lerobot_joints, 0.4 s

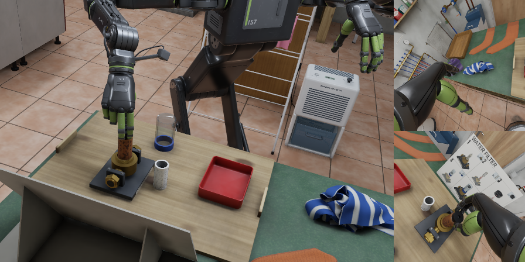R joints 106 102 -107 101 72 -55 25, 398 -577 167, 1 2 -100, 94 -35 0, 24, tips 12 29 124, 24 67 125, 6 68 126, -10 41 57, -22 42 51. L joints 101 14 -71 92 65 -102 72, 505 -13 364, 0 0 -100, -100 0 0, 96, tips 15 12 123, 21 -106 124, 4 -106 125, -13 -107 122, -28 -104 102. Torso joints 426. Base. Camera 1204 -846 777, -71 41 -57, 42 90 12
{"right_j1.pos": 106.2, "right_j2.pos": 101.7, "right_j3.pos": -106.6, "right_j4.pos": 101.5, "right_j5.pos": 72.4, "right_j6.pos": -55.0, "right_j7.pos": 25.4, "right_grip.pos": 25, "right_thumb_x.pos": 11.6, "right_thumb_y.pos": 28.6, "right_thumb_z.pos": 123.6, "right_index_x.pos": 24.3, "right_index_y.pos": 67.4, "right_index_z.pos": 125.3, "right_middle_x.pos": 6.0, "right_middle_y.pos": 68.4, "right_middle_z.pos": 125.6, "right_ring_x.pos": -9.6, "right_ring_y.pos": 41.4, "right_ring_z.pos": 56.8, "right_little_x.pos": -21.8, "right_little_y.pos": 41.8, "right_little_z.pos": 51.4, "left_j1.pos": 101.0, "left_j2.pos": 13.6, "left_j3.pos": -70.7, "left_j4.pos": 92.3, "left_j5.pos": 64.8, "left_j6.pos": -102.5, "left_j7.pos": 71.7, "left_grip.pos": 100, "left_thumb_x.pos": 15.0, "left_thumb_y.pos": 12.0, "left_thumb_z.pos": 123.1, "left_index_x.pos": 21.1, "left_index_y.pos": -105.6, "left_index_z.pos": 124.2, "left_middle_x.pos": 4.0, "left_middle_y.pos": -106.2, "left_middle_z.pos": 125.3, "left_ring_x.pos": -12.6, "left_ring_y.pos": -106.9, "left_ring_z.pos": 121.5, "left_little_x.pos": -28.1, "left_little_y.pos": -104.4, "left_little_z.pos": 102.2, "t1.pos": 425.9, "forward.pos": 0.0, "left.pos": 0.0, "turn_left.pos": 0.0}

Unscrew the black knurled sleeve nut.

{"right_j1.pos": 106.7, "right_j2.pos": 98.3, "right_j3.pos": -107.0, "right_j4.pos": 85.5, "right_j5.pos": 109.2, "right_j6.pos": -57.0, "right_j7.pos": -35.4, "right_grip.pos": 10, "right_thumb_x.pos": 17.8, "right_thumb_y.pos": 46.3, "right_thumb_z.pos": 117.7, "right_index_x.pos": 22.6, "right_index_y.pos": 56.3, "right_index_z.pos": 122.2, "right_middle_x.pos": 6.0, "right_middle_y.pos": 55.1, "right_middle_z.pos": 120.5, "right_ring_x.pos": -10.6, "right_ring_y.pos": 42.1, "right_ring_z.pos": 56.0, "right_little_x.pos": -21.5, "right_little_y.pos": 41.8, "right_little_z.pos": 51.2, "left_j1.pos": 101.0, "left_j2.pos": 13.8, "left_j3.pos": -70.7, "left_j4.pos": 92.5, "left_j5.pos": 64.8, "left_j6.pos": -102.5, "left_j7.pos": 71.7, "left_grip.pos": 100, "left_thumb_x.pos": 15.0, "left_thumb_y.pos": 11.9, "left_thumb_z.pos": 123.1, "left_index_x.pos": 21.1, "left_index_y.pos": -105.6, "left_index_z.pos": 124.2, "left_middle_x.pos": 4.0, "left_middle_y.pos": -106.2, "left_middle_z.pos": 125.3, "left_ring_x.pos": -12.6, "left_ring_y.pos": -106.9, "left_ring_z.pos": 121.5, "left_little_x.pos": -28.2, "left_little_y.pos": -104.4, "left_little_z.pos": 102.2, "t1.pos": 426.0, "forward.pos": -0.1, "left.pos": 0.1, "turn_left.pos": 0.0}
